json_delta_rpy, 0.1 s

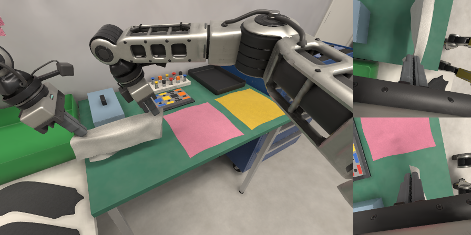R 502 -98 173, 5 -37 -93, -99 -11 0, 2. L 483 100 173, 4 -38 -92, -99 -11 0, 2. Base. Head -20 40. Camera 120 -29 465, 72 -26 -64, -34 -94 0

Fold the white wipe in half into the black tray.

{"right": {"position": {"x": -14.4, "y": 4.0, "z": 3.3}, "rotation": {"roll": -0.2, "pitch": 0.0, "yaw": -0.8}, "grip": 0.04}, "left": {"position": {"x": -11.7, "y": 4.2, "z": 3.6}, "rotation": {"roll": -0.1, "pitch": 0.2, "yaw": -0.9}}}
